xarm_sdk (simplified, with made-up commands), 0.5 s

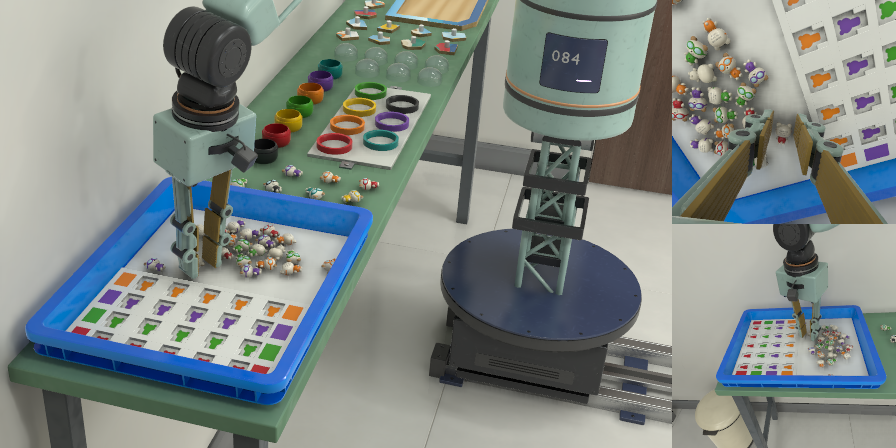R 1002 -462 38, -6 -10 -99, 88 -47 -1, 31. Camera 2162 66 847, -83 -23 -51, -28 96 3
arm.set_servo_cartesian([1001.6, -462.1, 37.6, -179.7, 6.3, 62.0])
arm.set_gripper_position(149)

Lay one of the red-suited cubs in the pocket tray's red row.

arm.set_servo_cartesian([1002.1, -462.1, 34.8, -180.0, 6.1, 62.3])
arm.set_gripper_position(101)
